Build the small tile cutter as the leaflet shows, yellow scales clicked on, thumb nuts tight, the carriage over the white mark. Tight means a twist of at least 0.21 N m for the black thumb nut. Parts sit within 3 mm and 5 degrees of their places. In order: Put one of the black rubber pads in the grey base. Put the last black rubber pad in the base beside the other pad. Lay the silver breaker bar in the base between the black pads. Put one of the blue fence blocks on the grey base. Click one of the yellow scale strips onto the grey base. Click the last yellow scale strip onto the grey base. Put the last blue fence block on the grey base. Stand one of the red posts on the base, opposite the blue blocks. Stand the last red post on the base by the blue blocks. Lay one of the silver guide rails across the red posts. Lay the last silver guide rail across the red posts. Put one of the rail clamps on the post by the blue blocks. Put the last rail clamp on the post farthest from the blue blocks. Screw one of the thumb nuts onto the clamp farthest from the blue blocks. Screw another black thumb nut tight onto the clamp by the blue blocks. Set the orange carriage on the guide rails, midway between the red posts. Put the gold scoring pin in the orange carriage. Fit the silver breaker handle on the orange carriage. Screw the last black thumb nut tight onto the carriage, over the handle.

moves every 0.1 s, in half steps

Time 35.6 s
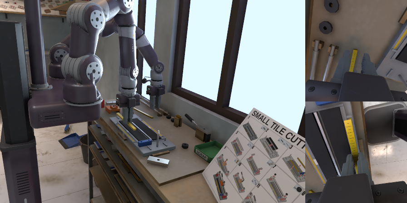C518 R477601484500600500413500451011e467477470 L507606549500600500424499435028e461498536

hold
hold
R500522500 L485504514500500500506
R500546500 L471510532
R497556501 L459518548
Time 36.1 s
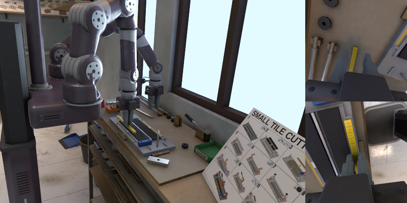C518 R478606484500600500413500450011e469481474 L505607552500600499424499435034e460498538

R497552501502502501500 L455526555
R497538498e514536515 L455536550e492506526
R498522499e504522505 L464540539502500501500
R498508499e499510497 L478540522e503516515
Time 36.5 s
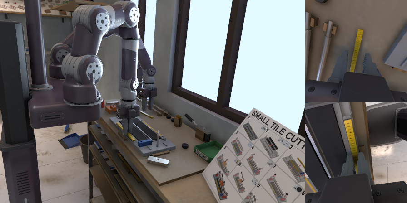C518 R477615485500600500413500451011e472489477 L496614562500600499424499435034e459500545

Re501504498 L489538507e512530511
L497526501
L500514500
Re501502498 L501504498500500500500
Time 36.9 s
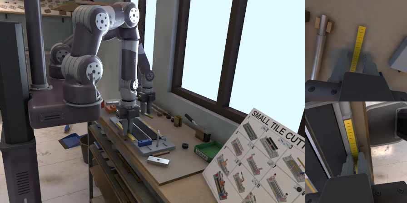C518 R477615485500600500413500451011e472489478 L495621563499600500424499435034e460505547

Re499504497
Re498504496
Re498504496
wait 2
R499502497500500500510
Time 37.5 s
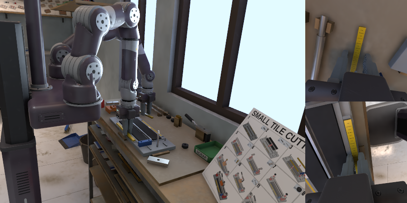C518 R477615485500600500413500451012e472489478 L495621563499600499424499435034e460505547

R499502497500500500505
R500500500 L498498499
R500492500
R497484501
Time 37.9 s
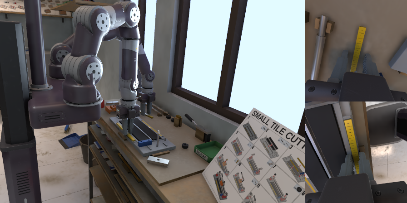C518 R478614485500600500413500451016e472488478 L495621563499600499424499435034e460505547

R487484518e480488503
R479488534e471496507 Le502502501
R482494527
hold
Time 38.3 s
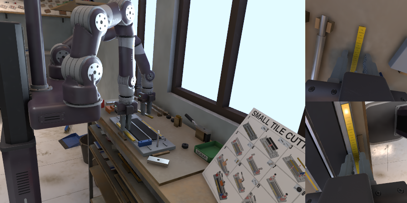C518 R475612490500600500413500451016e468487478 L495621563499600499424499435034e460505547

hold
hold
hold
hold
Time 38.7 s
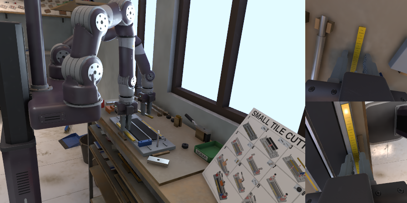C518 R475612490500600500413500451016e468487479 L495621563499600499424499435034e460505547

R498498499500500500484
hold
hold
hold
R498502499
